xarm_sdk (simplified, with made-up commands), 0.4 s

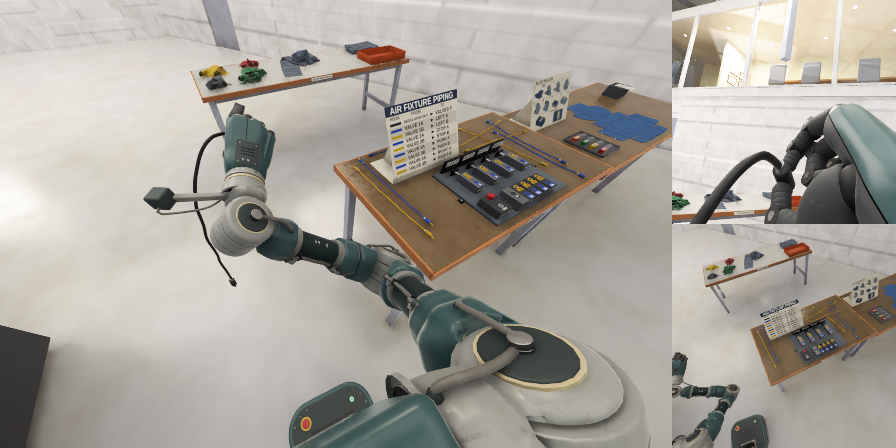R 579 -15 1337, 94 0 -34, 31 -43 85, 2, tips 18 35 107, 19 60 108, 6 43 68, -9 40 61, -19 36 57. Base. Head -23 50. Camera 124 -30 1561, 59 -25 -77, -39 -92 0
arm.set_servo_cartesian([578.7, -15.2, 1336.7, 112.1, -24.0, 80.8])
arm.set_gripper_position(15)
arm.move_thumb(17.7, 34.8, 106.6)
arm.move_index(18.7, 59.7, 107.8)
arm.move_middle(6.2, 43.3, 67.6)
arm.move_ring(-9.3, 40.2, 61.2)
arm.move_little(-19.5, 36.3, 56.8)
base.move(0.0, 0.0, 0.0)
head.move(-22.8, 50.4)

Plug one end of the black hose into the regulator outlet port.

arm.set_servo_cartesian([579.0, -16.6, 1336.6, 112.2, -24.1, 80.8])
arm.set_gripper_position(0)
arm.move_thumb(20.9, 57.6, 90.6)
arm.move_index(23.1, 37.2, 91.2)
arm.move_middle(6.1, 43.3, 68.3)
arm.move_ring(-9.5, 40.4, 61.6)
arm.move_little(-18.9, 36.3, 56.9)
base.move(-4.5, -19.4, 0.4)
head.move(-22.7, 50.3)
